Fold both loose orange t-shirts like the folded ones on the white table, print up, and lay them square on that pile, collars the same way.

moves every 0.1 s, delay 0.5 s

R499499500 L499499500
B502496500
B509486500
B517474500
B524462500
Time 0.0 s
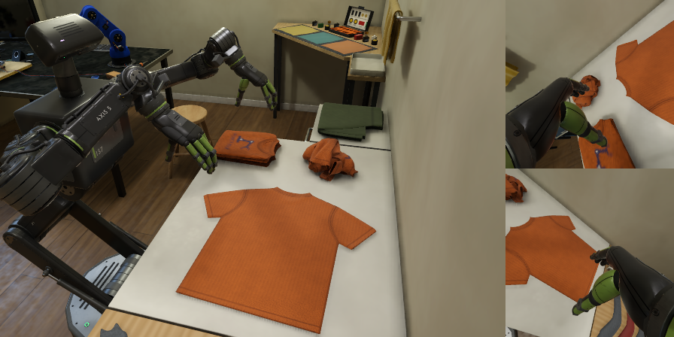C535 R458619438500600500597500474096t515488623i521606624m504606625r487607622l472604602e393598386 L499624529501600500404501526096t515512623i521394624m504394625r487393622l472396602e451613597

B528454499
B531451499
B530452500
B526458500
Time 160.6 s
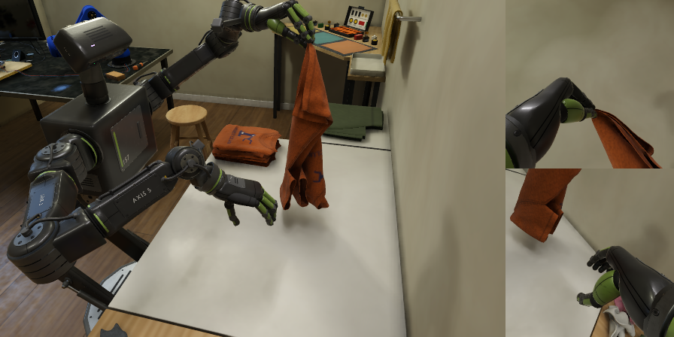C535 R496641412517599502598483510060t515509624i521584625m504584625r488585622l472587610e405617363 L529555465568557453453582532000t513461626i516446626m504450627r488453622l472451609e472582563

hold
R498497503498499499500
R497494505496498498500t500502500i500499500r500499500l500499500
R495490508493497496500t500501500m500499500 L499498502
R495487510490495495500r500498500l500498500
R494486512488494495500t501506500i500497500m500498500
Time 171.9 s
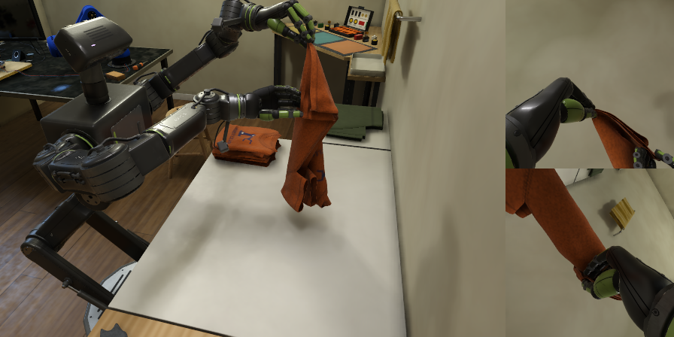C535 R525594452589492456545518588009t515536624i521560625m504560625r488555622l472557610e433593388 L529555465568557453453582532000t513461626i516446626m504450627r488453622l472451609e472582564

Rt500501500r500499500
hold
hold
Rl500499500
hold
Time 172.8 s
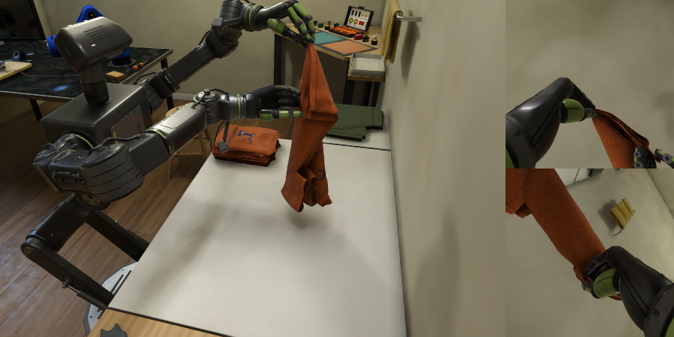C535 R525594452589492456545518588009t515536624i521559625m504559625r488554622l472556610e433593388 L529555465568557453453582532000t513461626i516446626m504450627r488453622l472451609e472582564

hold
R499499500498499498500r500499500
R500499499496499495500
R501500499494499492500t500501500
R501500499492498490500
R501500499490498489500
R502500498490498489500
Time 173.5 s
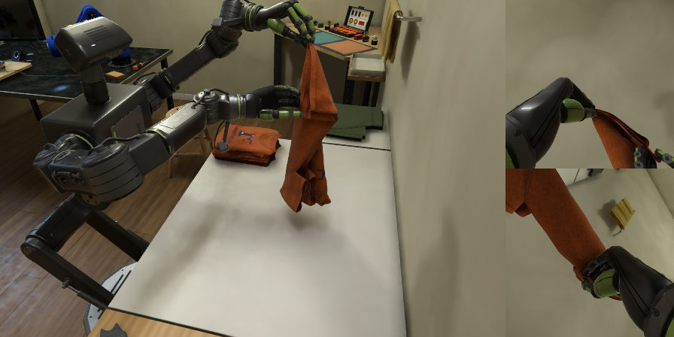C535 R525594452589491456545518588008t515536624i521558625m504558625r488554622l472555610e433593388 L529555465568557453453582532000t513461626i516446626m504450627r488453622l472451609e472582564

R501500499493498491500l500499500
R501500499495499494500
R500499500497500496500i500499500
R499499500
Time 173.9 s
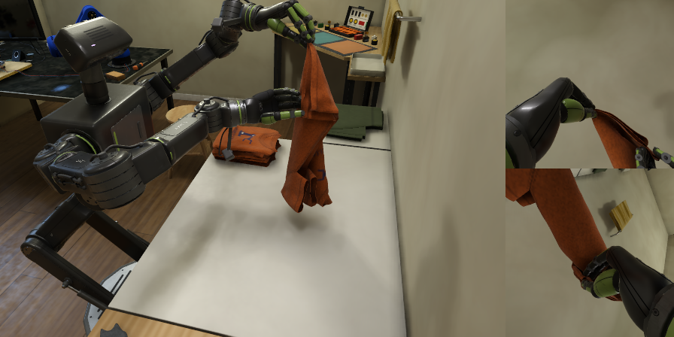C535 R526593451588476460545521587007t516536624i521558625m504558625r488553622l472555610e433596387 L529555465568557453453582532000t513461626i516446626m504450627r488453622l472451609e472582564

hold
Rm500499500
hold
hold
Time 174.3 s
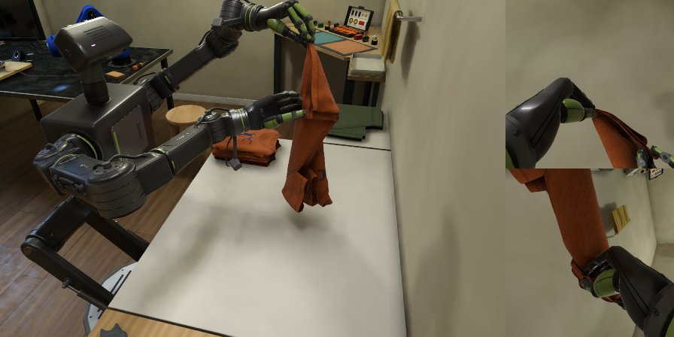C535 R527593451586462464546525585007t516537624i521558625m504558625r488553622l472555610e434600385 L529555465568557453453582532000t513461626i516446626m504450627r488453622l472451609e472582564

Rt500501500r500499500
hold
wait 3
R498498499r499501500
R498498498t499496500i500503500m500503500r499506500l500505500
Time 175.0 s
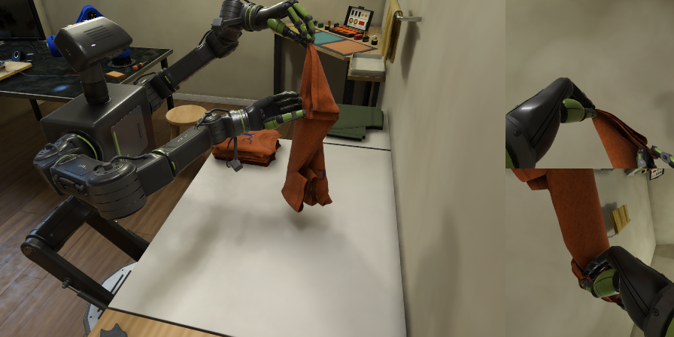C535 R527593451585462464547525585006t516537624i521557625m504558625r488553622l472554610e434601385 L529555465568557453453582532000t513461626i516446626m504450627r488453622l472451609e472582564

R500498498t499492500i500507500m500507500r500508500l500510500
R502498498t500491500i500508500m500508500r501508499l499511500
R503498497t500494500r500509500l500507500
R503498498r500507500l501505500
R502498499
hold
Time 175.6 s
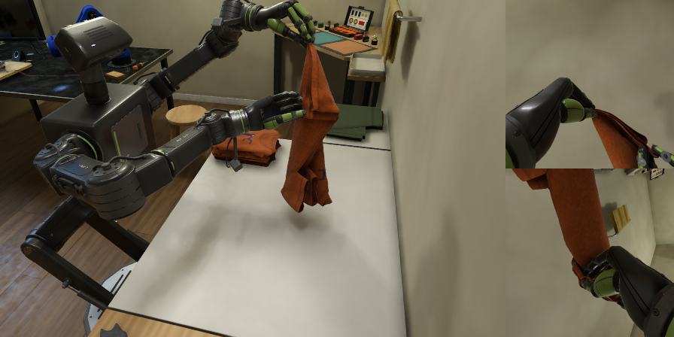C535 R527593450585462464547525585008t515536624i521559625m504559625r487555622l472557610e434601385 L529555465568557453453582532000t513461626i516446626m504450627r488453622l472451609e472582564

hold
Rt500503500i500497500m500497500r500497500l500497500
Rt500507499m500499500r500494500l500495500
R499499501t500502500m500497500r500498500l500498500
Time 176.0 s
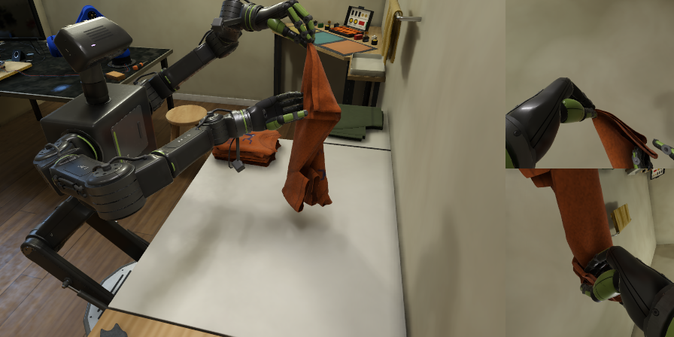C535 R529593449585462464547524585022t515528624i521565625m504566625r488566621l472567610e434601385 L529555465568557453453582532000t513461626i516446626m504450627r488453622l472451609e472582564

Rt501508498i500496499r500495500l500496500
Rt500498500i499500500r500501500l500501500
Rt500502500i500496500m500496500r500495500l500494500
Rm500496500r500495500l500494500
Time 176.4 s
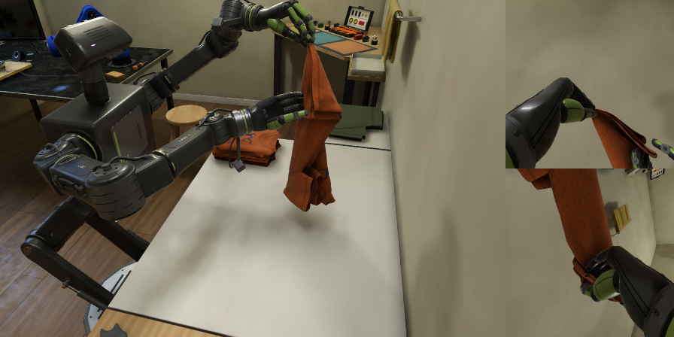C535 R529593449585462464547524585018t515531624i521563625m504564625r488564621l473565610e434601385 L529555465568557453453582532000t513461626i516446626m504450627r488453622l472451609e472582564

Rt500502501i500496500m500496500r500495500
Rt500503500i500495500m500496500r500495500l500493499
Rt500503500m500496500r500495500l500494499
Rt500504500i500495500m500496500r500495500l500494500
